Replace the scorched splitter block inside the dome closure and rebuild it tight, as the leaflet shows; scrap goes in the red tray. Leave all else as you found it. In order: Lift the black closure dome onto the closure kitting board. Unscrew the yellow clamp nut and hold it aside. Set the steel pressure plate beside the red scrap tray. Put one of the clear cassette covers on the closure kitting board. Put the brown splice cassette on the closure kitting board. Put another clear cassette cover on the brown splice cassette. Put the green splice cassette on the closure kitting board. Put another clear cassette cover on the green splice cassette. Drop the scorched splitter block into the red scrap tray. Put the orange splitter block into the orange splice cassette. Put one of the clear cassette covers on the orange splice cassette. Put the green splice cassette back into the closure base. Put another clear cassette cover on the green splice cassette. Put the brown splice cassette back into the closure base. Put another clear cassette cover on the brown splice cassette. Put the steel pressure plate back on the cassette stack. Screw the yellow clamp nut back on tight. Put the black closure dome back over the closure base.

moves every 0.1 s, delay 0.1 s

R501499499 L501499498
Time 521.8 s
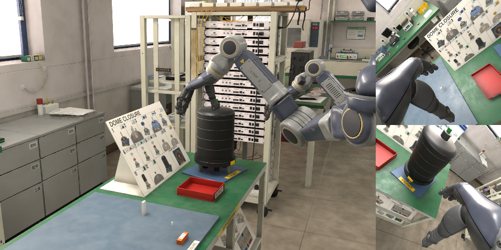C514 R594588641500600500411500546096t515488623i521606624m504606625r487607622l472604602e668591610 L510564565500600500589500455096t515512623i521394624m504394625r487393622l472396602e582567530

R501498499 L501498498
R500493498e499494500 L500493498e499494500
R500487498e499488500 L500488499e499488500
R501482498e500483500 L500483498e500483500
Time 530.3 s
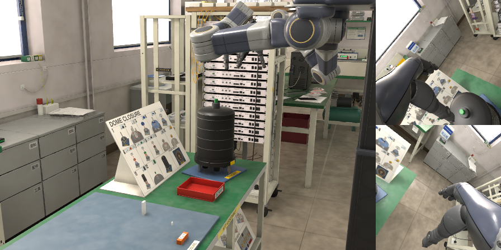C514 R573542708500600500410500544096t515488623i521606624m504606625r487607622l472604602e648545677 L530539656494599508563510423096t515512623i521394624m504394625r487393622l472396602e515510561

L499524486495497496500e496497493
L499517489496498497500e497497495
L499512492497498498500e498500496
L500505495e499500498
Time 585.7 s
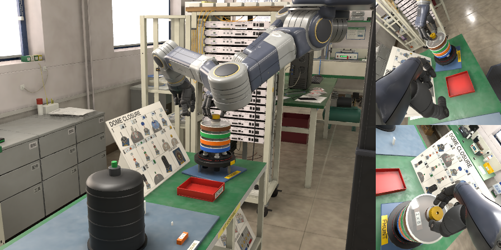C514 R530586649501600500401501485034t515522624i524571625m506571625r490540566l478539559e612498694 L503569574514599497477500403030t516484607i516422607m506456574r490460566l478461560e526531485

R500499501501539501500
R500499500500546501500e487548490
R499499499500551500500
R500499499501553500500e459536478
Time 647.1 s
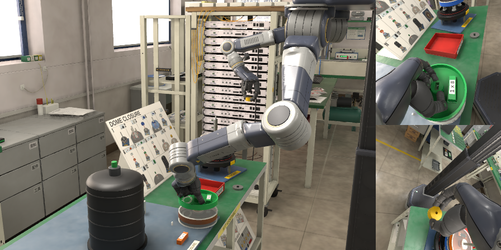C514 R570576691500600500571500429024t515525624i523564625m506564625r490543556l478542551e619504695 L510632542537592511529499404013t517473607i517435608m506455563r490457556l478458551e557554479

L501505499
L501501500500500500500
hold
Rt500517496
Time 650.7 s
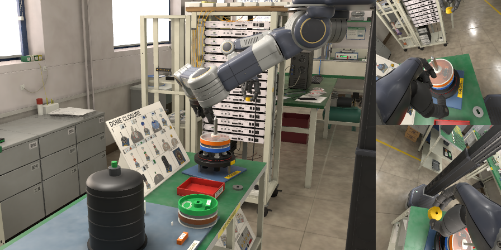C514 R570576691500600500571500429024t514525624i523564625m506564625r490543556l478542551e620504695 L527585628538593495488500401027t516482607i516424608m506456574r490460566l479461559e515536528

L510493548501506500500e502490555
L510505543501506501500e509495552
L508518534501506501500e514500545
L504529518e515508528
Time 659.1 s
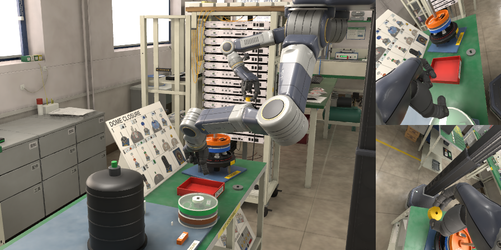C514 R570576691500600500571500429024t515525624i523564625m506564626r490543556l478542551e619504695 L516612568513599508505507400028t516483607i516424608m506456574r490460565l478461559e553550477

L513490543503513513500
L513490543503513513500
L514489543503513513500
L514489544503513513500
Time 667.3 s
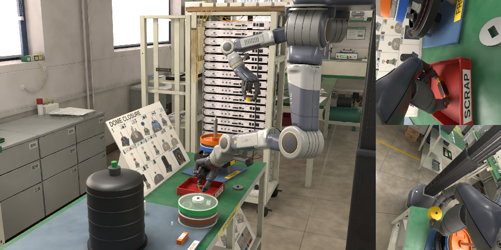C514 R571576691500600500571500429024t515525624i523564625m506564626r490543556l478542551e619504695 L514643597458590489522498402029t515483624i514424625m506455563r490457556l478458551e578574513

Lt500494499i501505499
Lt500501500i500499500r500501500
Lt500502500i500498500
Lt501503500i500497500
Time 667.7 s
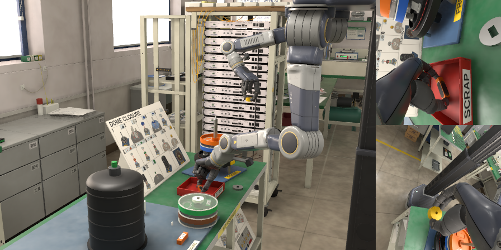C514 R570576691500600500571500429024t515525624i523564625m506564626r490543556l478542551e619504695 L514643597458590489522498402032t515485624i514422625m506455563r490458556l478458551e578574513

Lt500504500i500496500
Lt500505500i500493500m500501505r500501504l500502504
Lt500503500i501494500m500502507l500501503
Lt500501500i501495500m500502507r500501507l501502505
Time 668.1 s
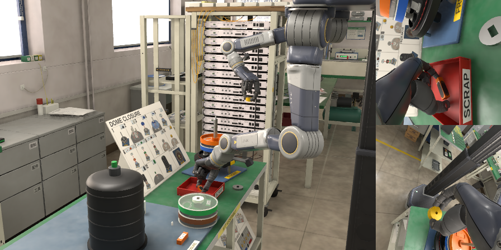C514 R570576691500600500571500429024t515525624i523564625m506564626r490543556l478542551e619504695 L514643597458590489522498402039t515490624i514417625m506456567r490459559l478459553e578574513

Lm500500506r500501505l501500503
L501499499i501498500m500500504r500501505l500500503
L501494499m500500503r500500502l500500502
L500487499i501500500r500500502
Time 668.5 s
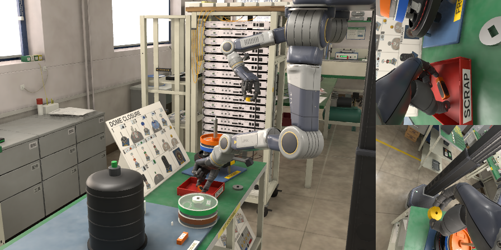C514 R570576691500600500571500429024t515525624i523564625m506564626r490543556l478542551e619504695 L514642597458590489522498402040t515490624i515414625m506457573r490460565l478460557e577574513

L500475498500502500500i500502500r500500501l500500501
L501465496500505500500l500500501e488495483
L499459487501507501500e482490472
L497459476501508501500e475484461
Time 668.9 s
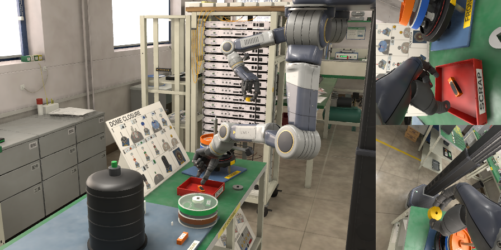C514 R570576691500600500571500429024t515525624i523564625m506564626r490543556l478542551e619504695 L513628595457590492515499401039t515490624i515416625m506457574r490460566l478460559e572571504

L495471463500509501500l501501501e473475451
L493483452500508501500
L491491446501507501500
L491495445501507500500
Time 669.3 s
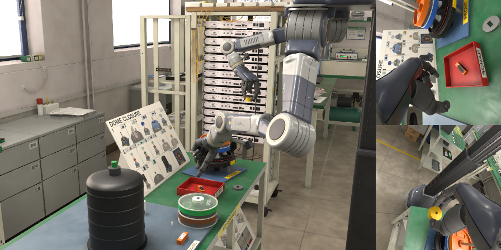C514 R570576691500600500571500429024t515525624i523564625m506564626r490543556l478542551e619504695 L510619577455589498503500400039t515490624i515416625m506457574r490460566l479461559e561557481

L491496446500508500500
L491496447500508501500
L491496446500507501500
L491496448500507501500
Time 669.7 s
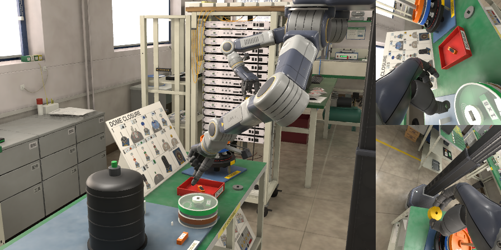C514 R570576691500600500571500429024t515525624i523564625m506564626r490543556l478542551e619504695 L506617553454589504491500400039t515490624i515416625m506457574r490460566l479461559e547527465

L491496458500505501500
L493496470500503501500e484465502
L496497476500503500500e499484498
L497498475500504500500e508490493
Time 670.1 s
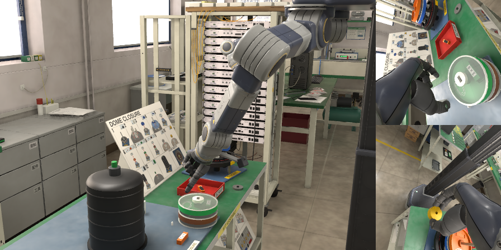C514 R570576691500600500571500429024t515525624i523564625m506564626r490543556l478542551e619504695 L502615538453588507484500401039t515490624i515416625m506457574r490460566l479461559e540509464

L496497467500505501500e511490492
L493496455500506501500e512488492
L492501449500507501500e514495492
L492509449500508501500e510504495
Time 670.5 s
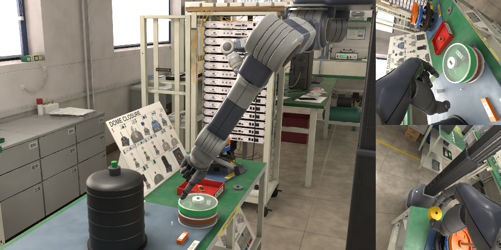C514 R570576691500600500571500429024t515525624i523564625m506564626r490543556l478542551e619504695 L499615520453587512475500403039t515490624i515416625m506457574r490460566l479461559e546505460

L494522461501509501500e505521500
L496536478501509501500e503539505
L499539491500507501500e504544508
L501532497499505500500e503537509
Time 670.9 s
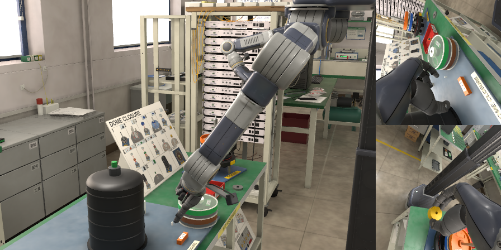C514 R570576691500600500571500429024t515525624i523564625m506564626r490543556l478542551e619504695 L497628509454586519463501407039t515490624i515416625m506457574r490460566l479461559e549520461

L502520499e503522506
Le500509503
hold
L500499499
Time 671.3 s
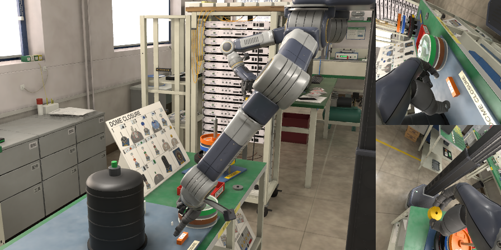C514 R570576691500600500571500429024t515525624i523564625m506564626r490543556l478542551e619504695 L498633509454587520461500408039t515490624i515416625m506457574r490460566l479461559e550525462

hold
hold
hold
L501509501500501501500
L501517502e504521507
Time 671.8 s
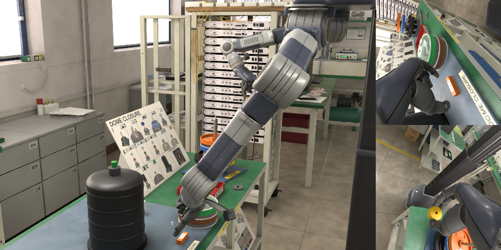C514 R570576691500600500571500429024t515525624i523564625m506564626r490543556l478542551e619504695 L497635509454587520460500408039t515490624i515416625m506457574r490460566l479461559e549527463

L501518502e505523508
L501514500e503517507
L501507499
hold
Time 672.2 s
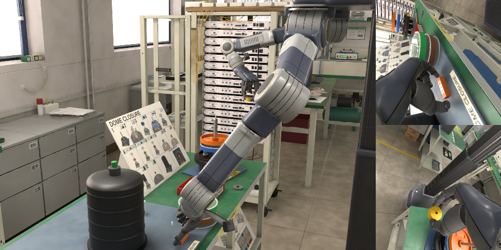C514 R570576691500600500571500429024t515525624i523564625m506564626r490543556l478542551e619504695 L497641509454586520460500408039t515490624i515416625m506457574r490460566l479461559e551534466

hold
Lt500496500i499506500
L501500500
Lt500496500i500505500
Lt500496500i500505500
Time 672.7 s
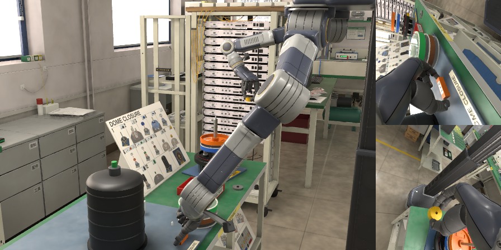C514 R570576691500600500571500429024t515525624i523564625m506564626r490543556l478542551e619504695 L497641509454586520460500408032t515486624i515421625m506457574r490460566l479461559e551534466

Li500505500
Lt501500500i500501500
Lt501493499i501507499m500500499r500500499l500500499
Lt501485498i502514498m500500497r500500497l500500497
Lt501480496i502519496
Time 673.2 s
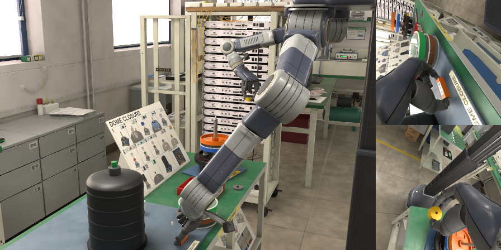C514 R570576691500600500571500429024t515525624i523564625m506564626r490543556l478542551e619504695 L497641509454586520460500408029t515484624i515424625m506457573r490460565l479461558e551534466

Li502519496m500500497r500500497l501499497
L501496500t501479496i502521496m500500497r500500497
L501491500m500500497r500500497l501499498e503496496
L501481500500501500500m500500497r500500497l500500498e507491492
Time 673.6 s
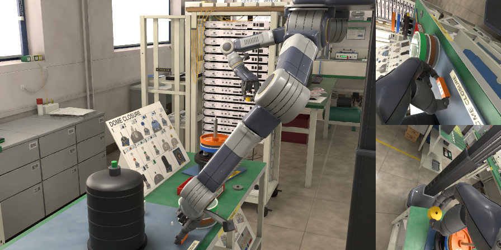C514 R570576691500600500571500429024t515525624i523564625m506564626r490543556l478542551e619504695 L497640509454586520460500408028t515484624i514425625m506457569r490460561l479460555e552533465

L501470500
L501460500500502500500m500500497r500499497l500500498
L502453503501503500500
L504453513501503500500m500500497r500499498l500499498
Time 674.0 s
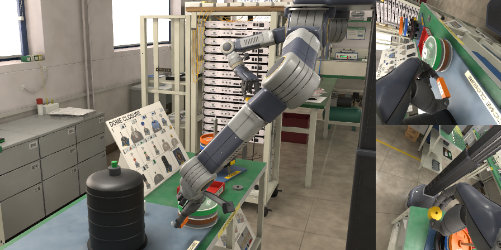C514 R570576691500600500571500429024t515525624i523564625m506564626r490543556l478542551e619504695 L498623510454586521457500410028t515484624i514425625m506457565r490459558l479460552e554520459

L507461528500503500500
L510472541500504500500m500499498r499499499l500499499
L511482549
L512489551501503501500
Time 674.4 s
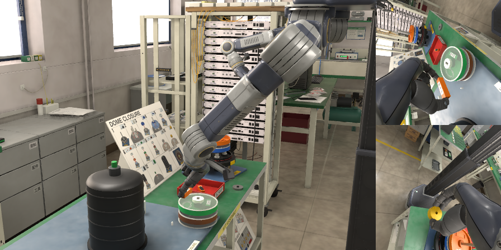C514 R570576691500600500571500429024t515525624i523564625m506564626r490543556l478542551e619504695 L501610526456587523453500412029t515484624i514425625m506456563r490459557l478459551e550509458

L513491551501503501500t500479496m500499500r500498499
L513491551500503500500
L513490552500503500500
L513490552501503500500
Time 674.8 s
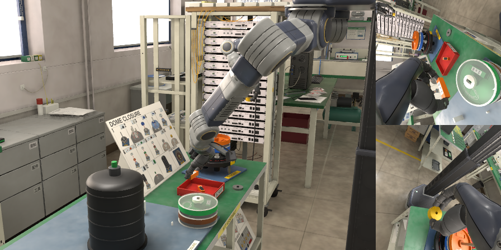C514 R570576691500600500571500429024t515525624i523564625m506564626r490543556l478542551e619504695 L507606550456586525449499414029t514484624i514425625m506455563r490457556l478459551e537507465

L512490551501503500500
L512490551500503501500
L513490552500503501500
L513491552501503500500
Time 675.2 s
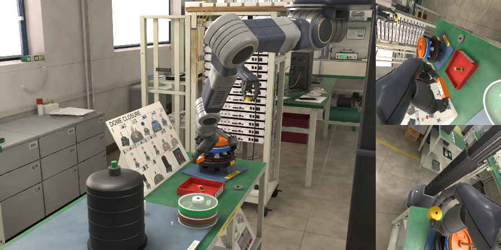C514 R570576691500600500571500429024t515525624i523564625m506564626r490543556l478542551e619504695 L512602573457586527445499416029t514484624i514425625m506455563r490457556l478459551e520504482

L513491551501503500500
L513490551500503501500
L513490551500503501500
L513491551
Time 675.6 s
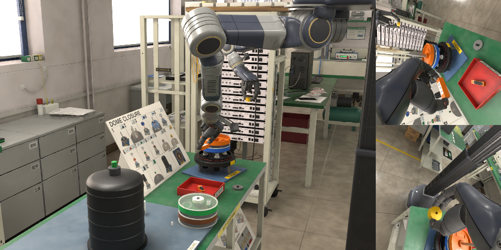C514 R570576691500600500571500429024t515525624i523564625m506564626r490543556l478542551e619504695 L518598596458586529442499419029t514484624i514425625m506455563r490457556l478459551e508500506

L515492551501503500500
L517493550
L520496549
L522498548
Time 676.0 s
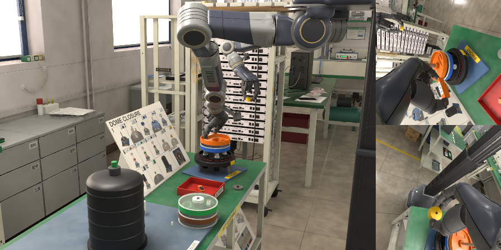C514 R570576691500600500571500429024t515525624i523564625m506564626r490543556l478542551e620504695 L525596619459586530439499420029t514484624i514425625m506455563r490457556l478459551e506497532

L525500547
L524502543
L521504537
L515507527
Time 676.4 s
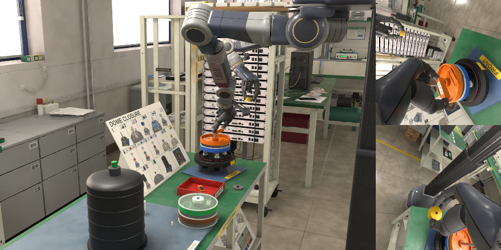C514 R571576692500600500571500429024t515525624i523564625m506564626r490543556l478542551e620504695 L535597639459586530440499420029t514484624i514425625m506455563r490457556l478459551e511497555

L507512515
L502511506
L500505501
hold
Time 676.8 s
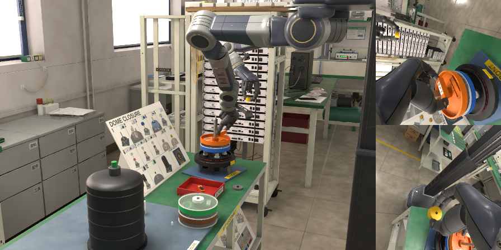C514 R570576691500600500571500429024t515525624i523564625m506564626r490543556l478542551e620504695 L537601644459586530440499420029t514484624i514425625m506455563r490457556l478459551e513502560

hold
hold
L501500499500501500500
L501503499
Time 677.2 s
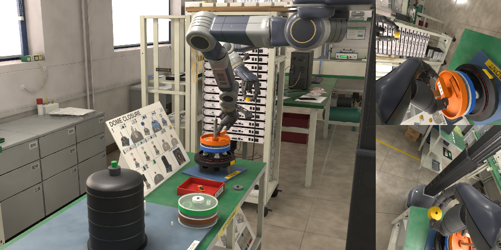C514 R570576691500600500571500429024t515525624i523564625m506564626r490543556l478542551e620504695 L537601644460586531439499421029t514484624i514425625m506455563r490457556l478459551e513502559

L500505499
L500505499501501500500
L501505498501501499500
L501505498
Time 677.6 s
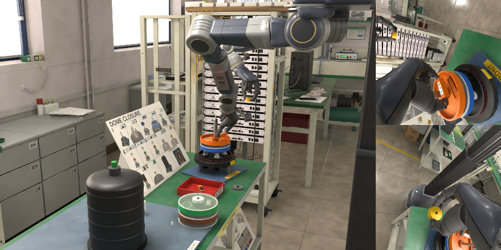C514 R570576691500600500571500429024t515525624i523564625m506564626r490543556l478542551e620504695 L537604644460586532438500422029t514484624i514425625m506455563r490457556l478459551e513506558

L500504499
L501505499
L501505498
L501505498
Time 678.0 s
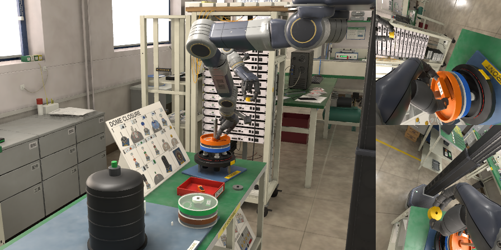C514 R570576691500600500571500429024t515525624i523564625m506564626r490543556l478542551e620504695 L537606644461586531438500421029t514484624i514425625m506455563r490457556l478459551e513508558

L500505499
L500504499500501500500
L501504499t502480496i503521495
L501503498
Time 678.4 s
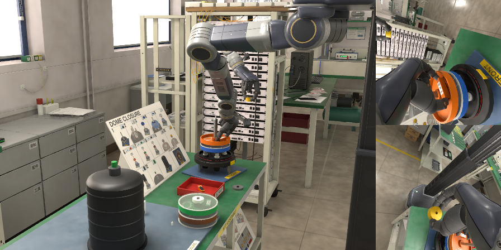C514 R570576691500600500571500429024t515525624i523564625m506564626r490543556l478542551e620504695 L537609644461586532437500422029t514484624i514425625m506455563r490457556l478459551e513511558

hold
hold
hold
Lt502482497i503517496
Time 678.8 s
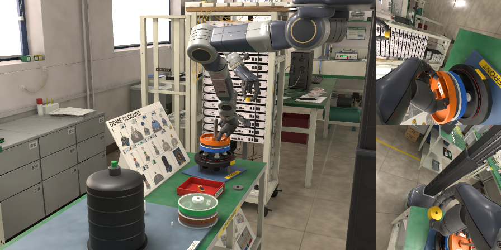C514 R570576691500600500571500429024t515525624i523564625m506564626r490543556l478542551e620504695 L537609644461586532437500422029t514484624i514425625m506455563r490457556l478459551e513511558

Lt501493499i501507499
Lt500501500i500499500
Lt499502500i499498500
Lt500503500i500497500
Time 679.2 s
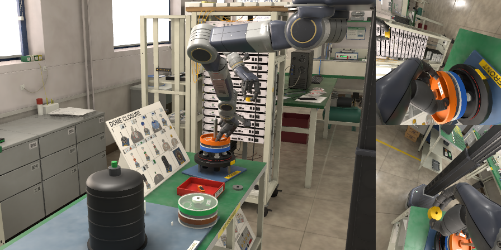C514 R570576691500600500571500429024t515525624i523564625m506564626r490543556l478542551e620504695 L537609644461586532437500422032t514486624i515423625m506455563r490457556l478459551e513511558

Lt500503500i500497500
hold
Lt501500500i500498500m500501505r500502503l500500503
Lm500501506r500501503l500501503
L501495499m500500506r500502506l501502506
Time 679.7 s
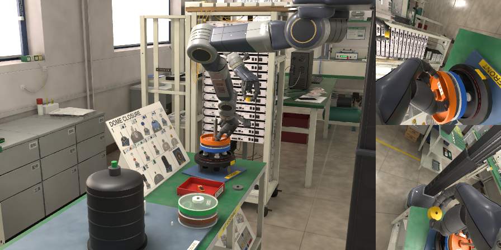C514 R570576691500600500571500429024t515525624i523564625m506564626r490543556l478542551e620504695 L537609644461586532437500422036t515488624i515419625m506456567r490458558l478459553e513511558

L501489498m500500506r500500504
L501481492m500501505r500500504l500500503
L500476484r500500502l500500502e494476491
L496481470m500500502r500500502e489482475
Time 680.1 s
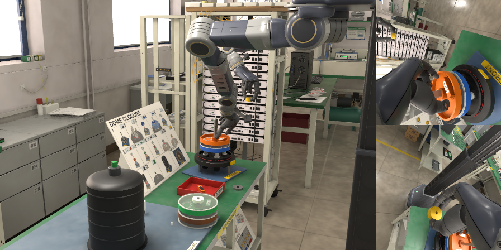C514 R570576691500600500571500429024t515525624i523564625m506564626r490543556l478542551e620504695 L538602641461586532437500422035t515488624i515419625m506457573r490459564l478460558e512503556

L490491455e486493459
L487496448r500501501l500500501e486499447
L486497447r500501501e490500444
L488498452r500501501e495499449
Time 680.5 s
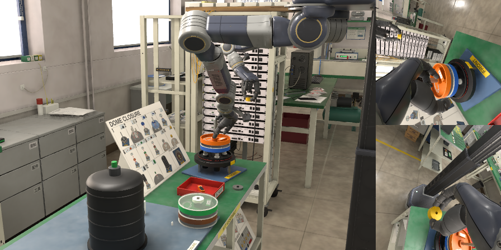C514 R570576691500600500571500429024t515525624i523564625m506564626r490543556l478542551e620504695 L532599620461586532437501422035t515488624i515419625m506456574r490459565l478461559e506502533

L490498460
L495499475
L499500490
hold
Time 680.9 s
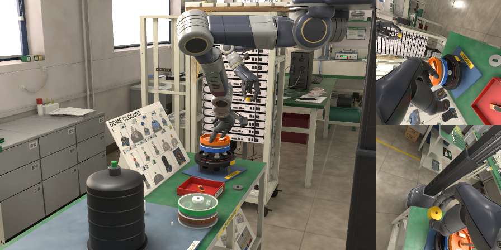C514 R570576691500600500571500429024t515525624i523564625m506564626r490543556l478542551e620504695 L529598609461586532437501422035t515488624i515419625m506456574r490460566l478461559e506502520

hold
hold
hold
hold
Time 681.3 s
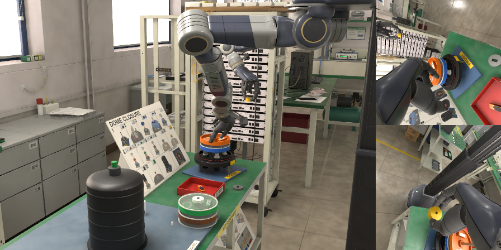C514 R570576691500600500571500429024t515525624i523564625m506564626r490543556l478542551e619504695 L529599609461586532437500422035t515488624i515419625m506456574r490460566l478461559e506502521

L500499498
hold
L500500499
hold
hold
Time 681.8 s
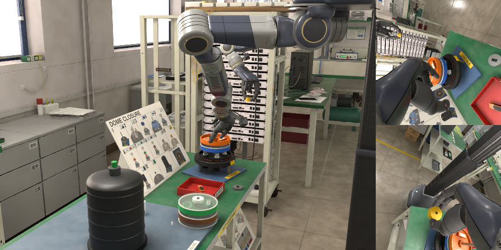C514 R570576691500600500571500429024t515525624i523564625m506564626r490543556l478542551e620504695 L529599609461586532437500422035t515488624i515419625m506456574r490460566l478461559e506502521

hold
Lt500504501i500494501
Lt500512501i500485501
Lt500520500i500480499
Rt500517495i499490497 Lt500519498i501483497
hold
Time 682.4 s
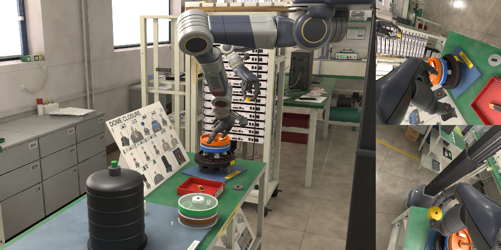C514 R570576691500600500571500429024t515525624i523564625m506564626r490543556l478542551e620504695 L529599609461586532437500422061t515505625i514400625m506456574r490460566l478461559e506502521

hold
hold
hold
hold
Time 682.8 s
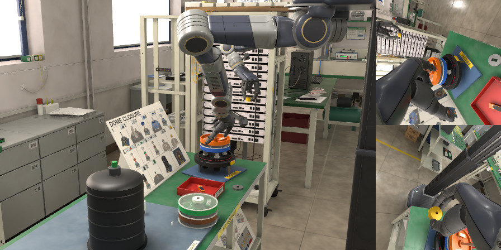C514 R570576691500600500571500429024t513526624i524564625m506564626r490543556l478542551e620504695 L529599609461586532437500422072t515512623i515394623m506456574r490460566l478461559e506502521

Rt503517495
hold
hold
hold
hold
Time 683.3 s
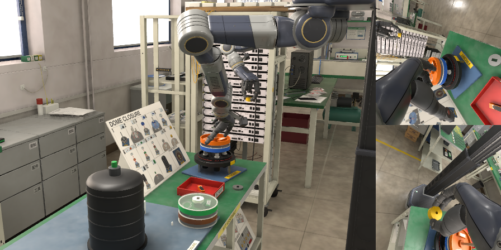C514 R570576691500600500571500429024t514526624i524564625m506564626r490543556l478542551e620504695 L529599609461586532437500422072t515512623i515394623m506456574r490460566l478461559e506502521

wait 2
L499493494500496495500t500494502i500506502
L497488488499491491500t500485501i499517500
L494495478498489489500t500485500i499517497
L491506469498489488500t500490498i500513492
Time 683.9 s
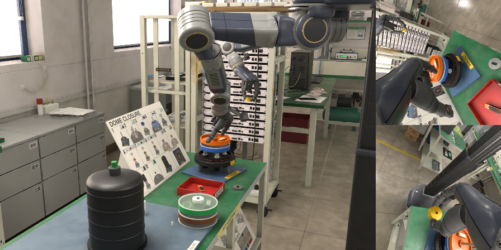C514 R570576691500600500571500429024t514526624i524564625m506564626r490543556l478542551e620504695 L527596604468591526447505416050t515498625i515411624m506456574r490460566l478461559e506499515

L489512464498488487500t500493493i501512484
L489513463497488487500t501490486i502510487
L489513464497488487500t501490485i501502493
Rt503516496m500493497 L489513464497488488500t500495494i500498500
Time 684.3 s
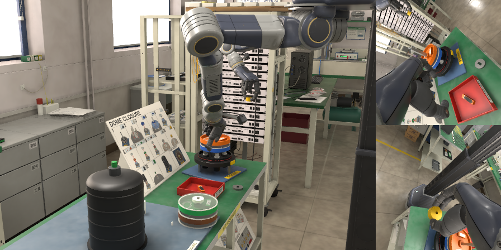C514 R570576691500600500571500429024t514526624i524564625m506564626r490543556l478542551e619504695 L523602588483597518465511407031t516486611i516423608m506456574r490460566l478461559e510502499

L489513464497488488500t499497499i500505498m500500499r500500499l501500499
L490513464498488487500t500499498i500502499m500501500r500500501l501500500
L490513464498488488500t500499500i500501500m500500499r500499500
L490513464497488488500t501494496i501505498m500500497r500499498l500500498
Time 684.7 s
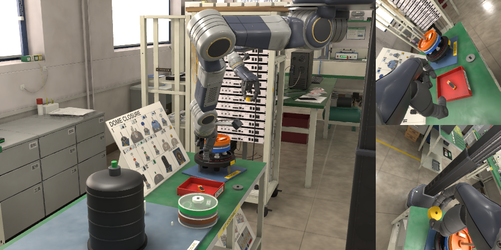C514 R570576691500600500571500429024t515525624i524564625m506564625r490543556l478542551e619504695 L518608572498599513485512402028t516483609i516424608m506457574r490460566l479461559e516503489

L489513465497488487500t500501500i500501500m500500501r500500501l500501500
L489513465497488487500t500497499i500504499m500500499r500500499l500500499e507502489
L489513465497488488500t500502499i499496501m500500502r500500501l500500501e509506487
L490513464498488488500l500500501e510509487
